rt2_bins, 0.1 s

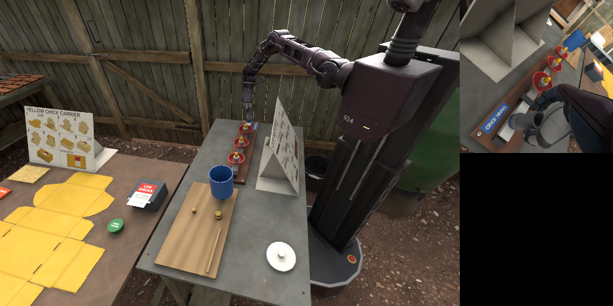R 95 -622 155, -18 -18 -97, 69 67 -26, 32, tips 13 17 104, 20 62 105, 6 62 105, -8 34 56, -19 33 49. Base. Camera 765 279 758, -38 -66 -65, -85 52 -3

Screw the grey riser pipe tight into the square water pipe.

0 128 128 128 128 128 128 154 128 128 128 128 128 128 128 128 128 128 128 128 128 128 128 128 128 128
